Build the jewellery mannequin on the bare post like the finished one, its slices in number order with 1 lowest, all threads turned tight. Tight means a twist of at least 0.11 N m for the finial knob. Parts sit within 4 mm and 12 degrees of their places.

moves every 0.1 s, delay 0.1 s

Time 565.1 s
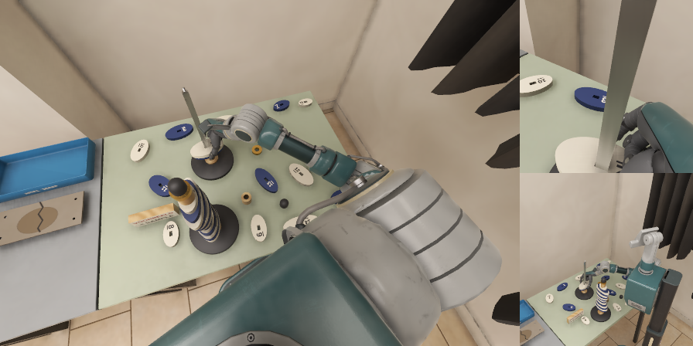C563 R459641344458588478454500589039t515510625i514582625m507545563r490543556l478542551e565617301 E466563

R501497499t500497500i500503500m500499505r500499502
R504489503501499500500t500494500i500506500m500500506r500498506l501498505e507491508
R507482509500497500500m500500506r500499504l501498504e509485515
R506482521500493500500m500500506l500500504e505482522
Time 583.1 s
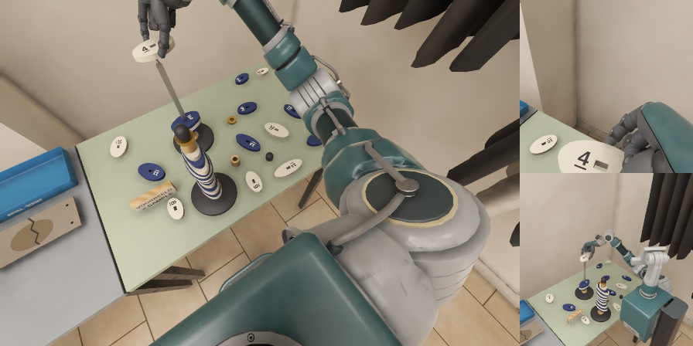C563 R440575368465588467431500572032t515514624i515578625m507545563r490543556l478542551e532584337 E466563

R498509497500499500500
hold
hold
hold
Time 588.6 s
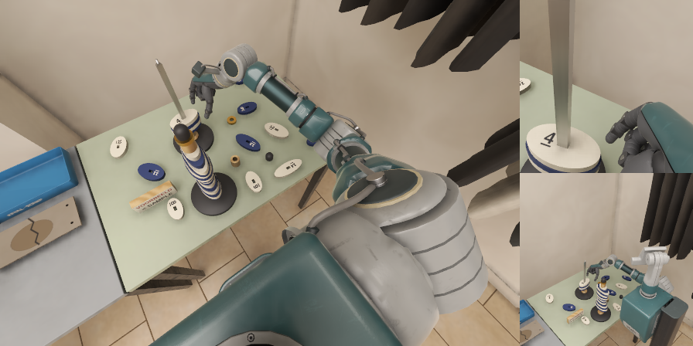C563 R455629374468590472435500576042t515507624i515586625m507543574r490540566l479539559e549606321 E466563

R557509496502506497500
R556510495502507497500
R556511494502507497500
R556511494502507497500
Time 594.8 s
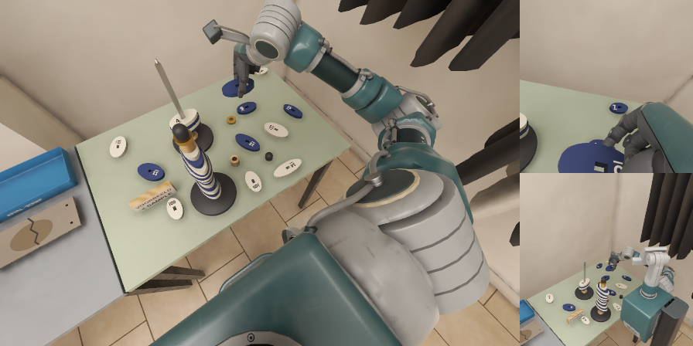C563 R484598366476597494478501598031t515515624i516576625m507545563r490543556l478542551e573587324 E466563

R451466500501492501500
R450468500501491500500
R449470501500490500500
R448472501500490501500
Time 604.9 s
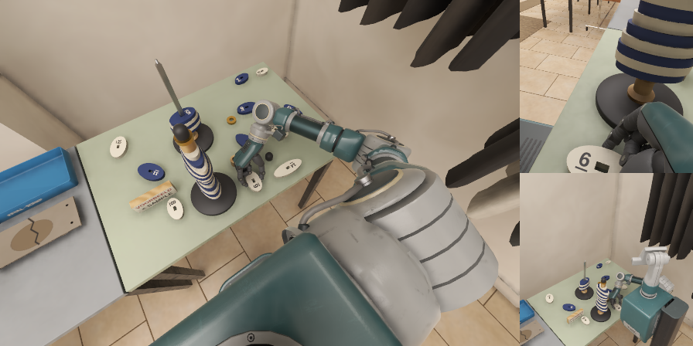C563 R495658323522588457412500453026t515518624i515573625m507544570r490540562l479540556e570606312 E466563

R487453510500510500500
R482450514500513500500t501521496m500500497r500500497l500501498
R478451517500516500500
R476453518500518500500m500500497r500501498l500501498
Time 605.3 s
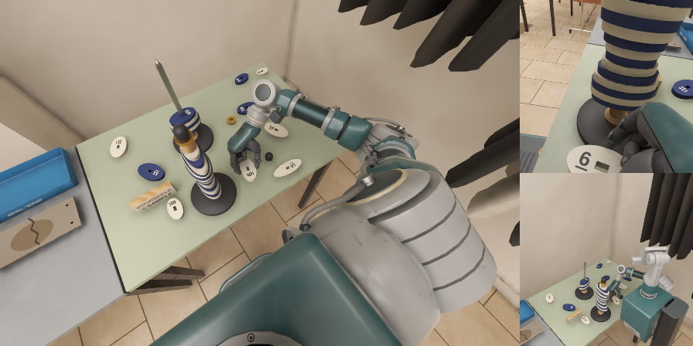C563 R490641327517588455407500464025t515518624i515573625m507544567r491540559l479540554e571600316 E466563

R475454520500519500500
R475455520500519500500
R474455520500519500500m500501498r499501499l500501499
R474455519500519500500
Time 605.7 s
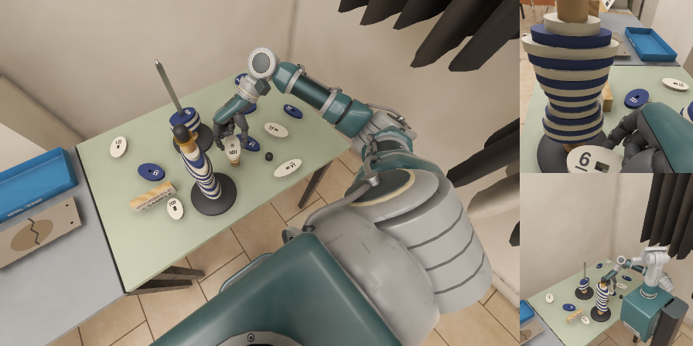C563 R480623335505588452401500490026t515518624i515573625m507544564r491541557l479541552e568597321 E466563

R474455518500519501500
R474455518500519501500r500502499l500500499
R475455518500519500500
R474455519500520500500
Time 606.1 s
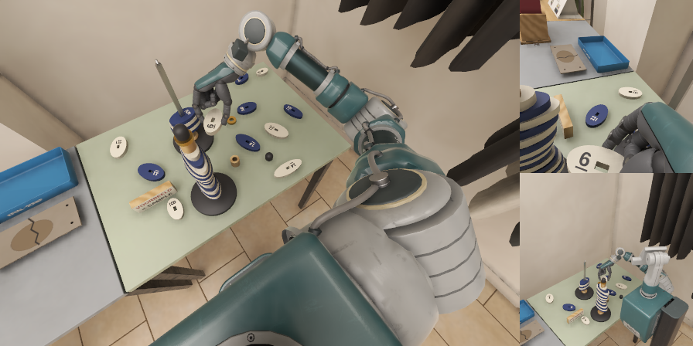C563 R469605343492588453401500516026t515518624i515573625m507545562r490542556l478542551e563593327 E466563

R473456519500520500500
R472458521500520500500
R471461522500520500500
R469465525500520501500
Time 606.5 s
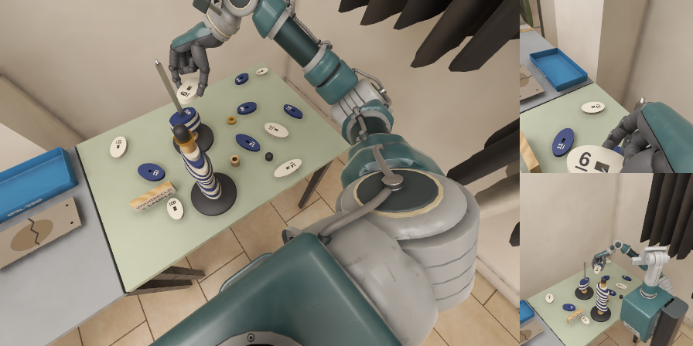C563 R456585353478588457411501546026t515518624i515573625m507545562r490543556l478542551e550584335 E466563

R468470526500519501500
R470480524500517500500
R474491520500514500500
R482502513501510500500
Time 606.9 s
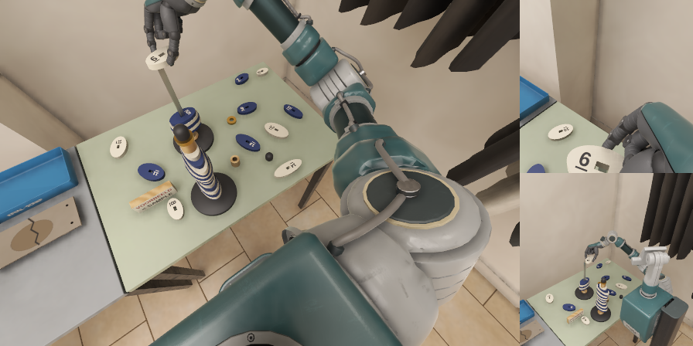C563 R443575364468587464426501567026t515518624i515573625m507545562r490543556l478542551e539579339 E466563

R490509507501506500500
R497508502
hold
hold
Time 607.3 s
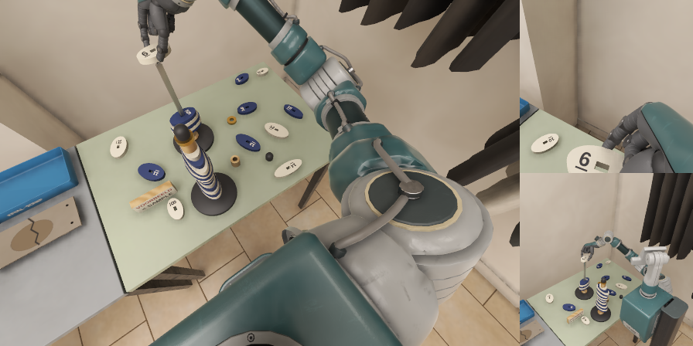C563 R439577368465588467431500572026t515518624i515573625m507545562r490543556l478542551e537580338 E466563

hold
R499500498
R498501498
R497503498
R498505498
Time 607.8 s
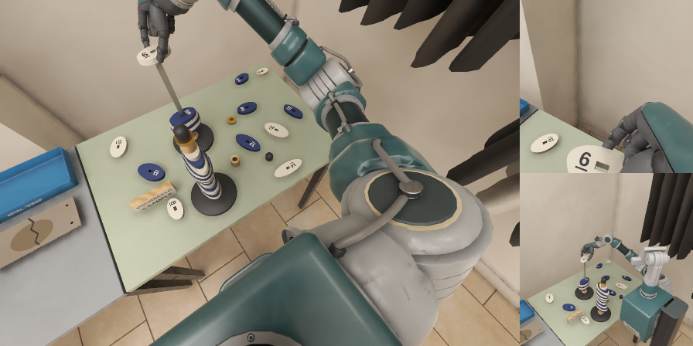C563 R439578368465588467431500572026t515518624i515573625m507545562r490543556l478542551e537580338 E466563

R499505498
R500505498
R500505498
R500506498
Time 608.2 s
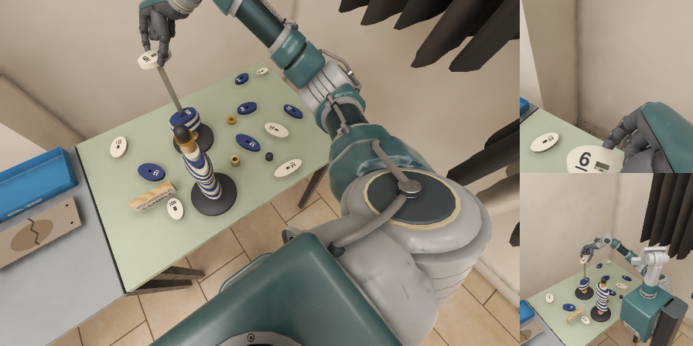C563 R439580368465588467431500572026t515518624i515573625m507545562r490543556l478542551e537581338 E466563

R500505498
R500505499
R499505499
R499506499
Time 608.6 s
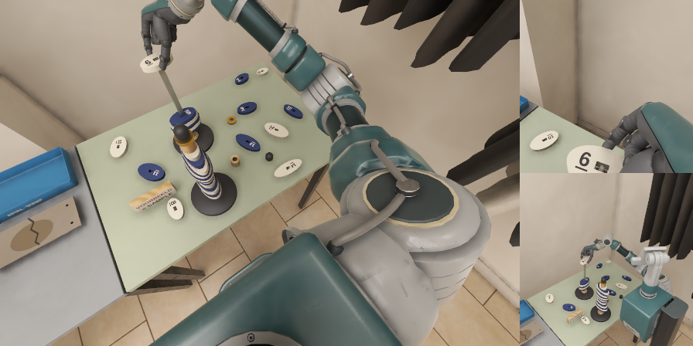C563 R439583368465588467431500572026t515518624i515573625m507545562r490543556l478542551e538582337 E466563

R500505498
R500503498
hold
hold
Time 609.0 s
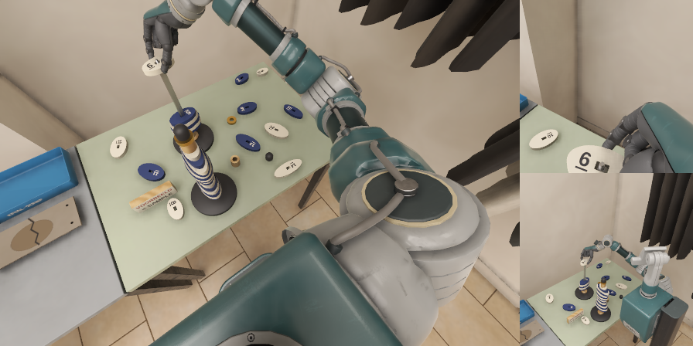C563 R439585368465588467431500572026t515518624i515573625m507545562r490543556l478542551e538583337 E466563

R500509498
R500520499
R500534499
R500542499
R499549498
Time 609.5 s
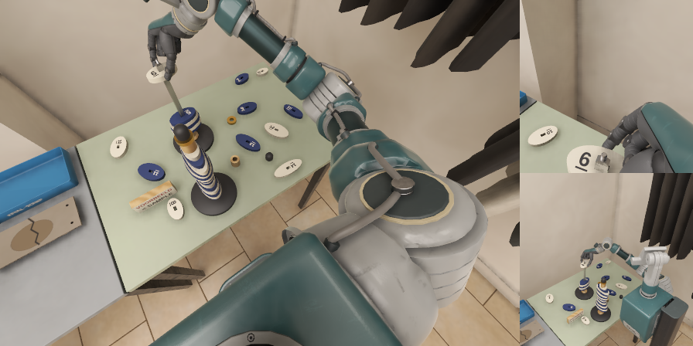C563 R439592368465588467431500572026t515518624i515573625m507545562r490543556l478542551e540587335 E466563

R499550499
R500549499
R500546499e506515490
R499539498
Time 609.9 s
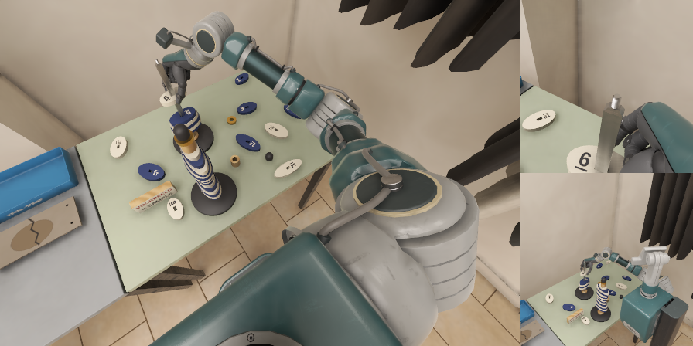C563 R439614368465588466431500572026t515518624i515573625m507545562r490543556l478542551e543597330 E466563

R500531499
R500521499
R500515499t502516497i502485497
R499508498t500506499i500495499
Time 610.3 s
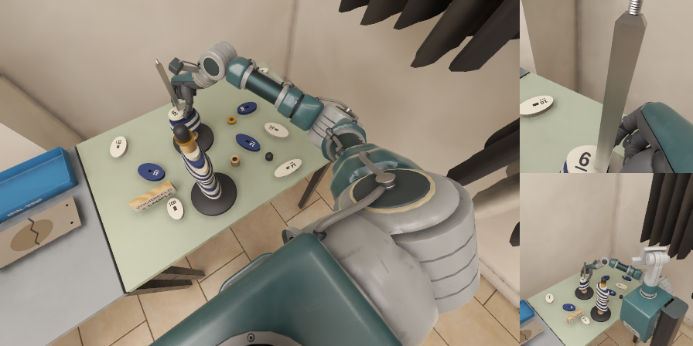C563 R439625368465588466431500572026t515518624i515573625m507545562r490543556l478542551e544600328 E466563

Rt500499500i500501500
Ri500501500
Rt499498500i500502500
Rt500498500i500502500
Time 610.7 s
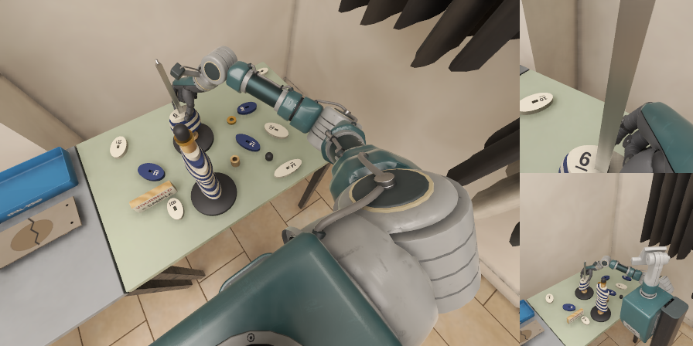C563 R438628368465588467431500572029t515516624i515575625m507545562r490543556l478542551e544600327 E466563

R500500499t500496500i500504500
hold
R501498500t500499500i500503500m500499505r500498504l500498504
R504491507t500498500i500504500m500498507r500499504l500499503
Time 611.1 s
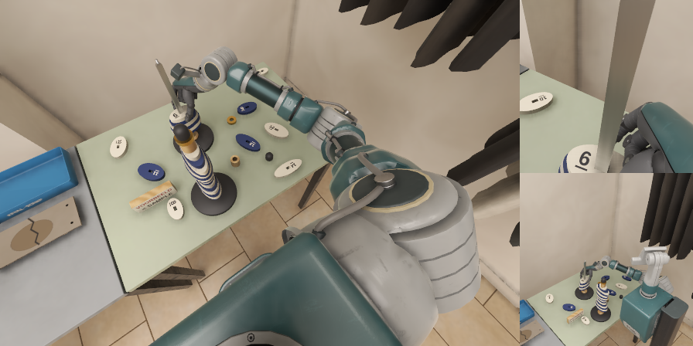C563 R439628368465588467431500572034t515512624i515578625m507545562r490543556l478542551e544600327 E466563

R507484516t500499500m500499508r500498507l501498506
R505482530m500500506r500500504l501500503
R500486541m500500505r500500504l500500503
R493493548r500500502l500500502
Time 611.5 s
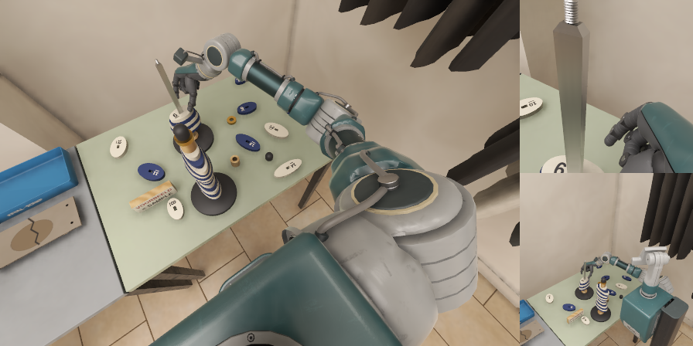C563 R440622379465588466431500572036t515511624i515582625m507543572r490541563l478540557e540596331 E466563

R489498548r500500502
R489500543501501500500
R492500537r500499501l501500501
R495500528r500499501
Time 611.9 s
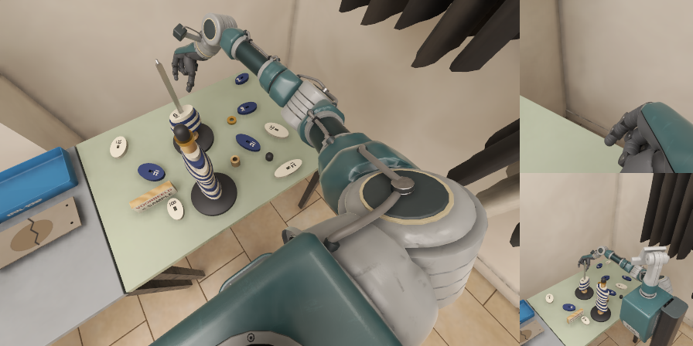C563 R436622397465587466431500572036t515511624i515582625m507543574r490541565l478540558e524588335 E466563

R497500519
R498500509501500499500r500500501l500500501
hold
hold
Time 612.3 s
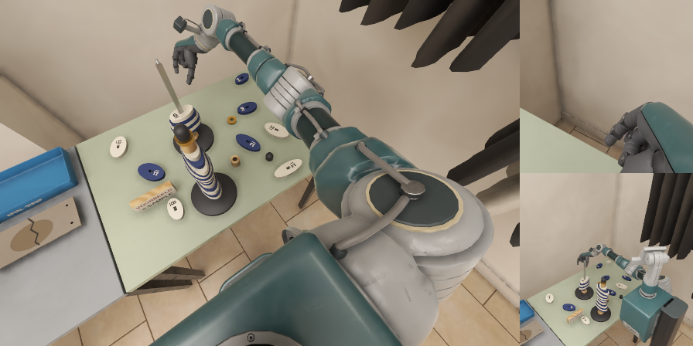C563 R435622403465588467431500572036t515511624i515582625m507543574r490540566l479540559e518583336 E466563

R500499498500500500500
hold
hold
B500499501
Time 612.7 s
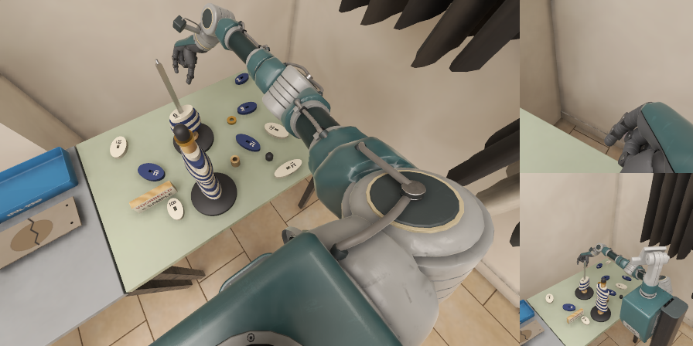C563 R435622403465588466431500572036t515511624i515582625m507543574r490540566l479540560e517582336 E466563

B502494507
B504484519
B508472533
B511462545
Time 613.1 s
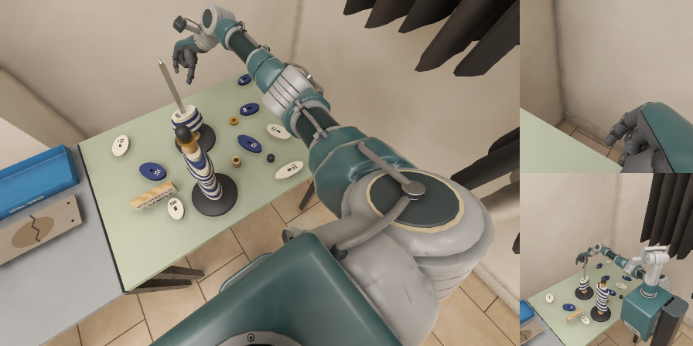C563 R436622404466588467431500572036t515511624i515582625m507543574r490540566l479540560e518583336 E466563

B513455553
B514452557
B514452556
B513456552
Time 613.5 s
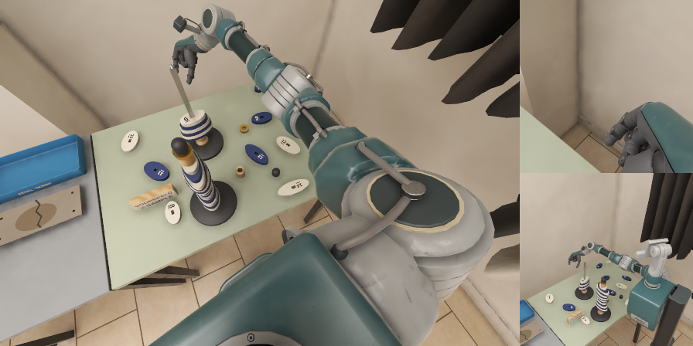C563 R435622403465588466431500572036t515511624i515582625m507543574r490540566l479540560e517582334 E466563

B510463544
B507473534
B504484520
hold
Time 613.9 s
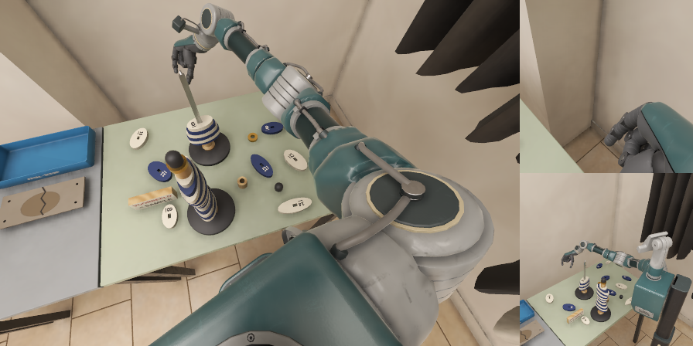C564 R435622403465588466431500572036t515511624i515582625m507543574r490540566l479540560e517582334 E466563

hold
hold
R501499498
hold
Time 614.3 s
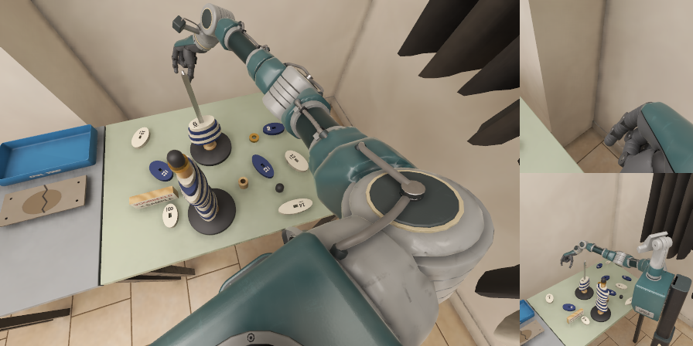C563 R435622403466588467431500572036t515511624i515582625m507543574r490540566l479540560e518583336 E466563

hold
hold
hold
R511504502502500498500
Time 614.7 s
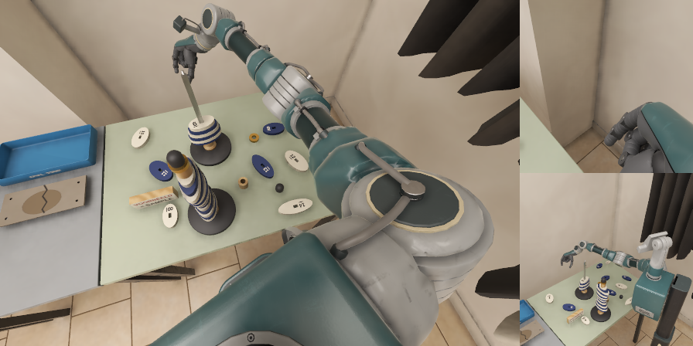C563 R435622403465588466431500572036t515511624i515582625m507543574r490540566l479540560e517583336 E466563

R524509506503500496500
R537515511505500495500
R543517513506500495500
R546519514506499494500
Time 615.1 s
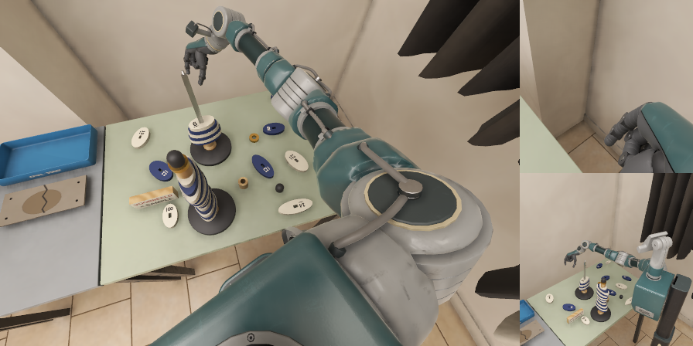C563 R446627407470591471431500572036t515511624i515582625m507543574r490540566l479540560e522584336 E466563

R546518514506499493500
R546518513506499493500
R547519513506499494500
R547519514506498494500
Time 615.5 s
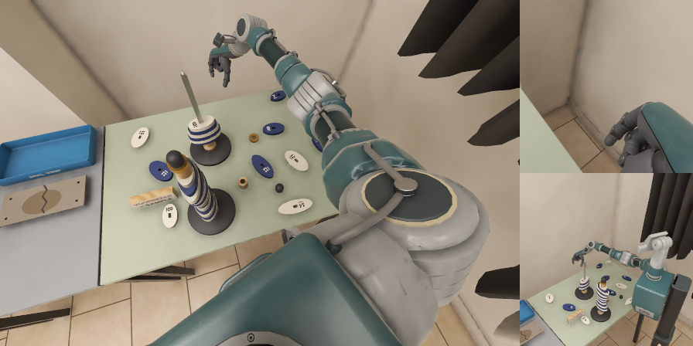C563 R465635414479595478430501571036t515511624i515582625m507543574r490540566l479540560e531586336 E466563

R546520515506498494500
R546518514507498494500
R547517512507498494500
R550513508507499494500
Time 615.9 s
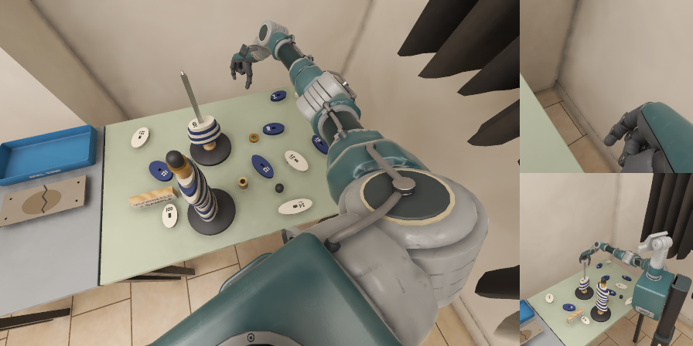C563 R484643421487598486428500569036t515511624i515582625m507543574r490540566l479540560e536586336 E466563

R551509503506501494500
R552504496506503494500e543507491
R551501492506504494500e549504487
R546503489505504495500
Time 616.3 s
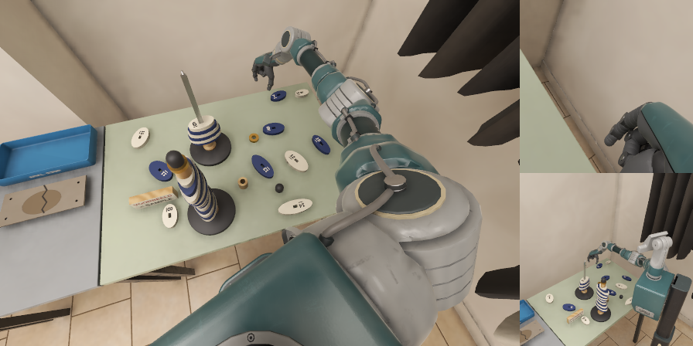C563 R505647423495600495429500570036t515511624i515582625m507543574r490540566l479540560e549588333 E466563

R537507489504503496500
R523512492502502498500
R512513495501501499500
R504509497
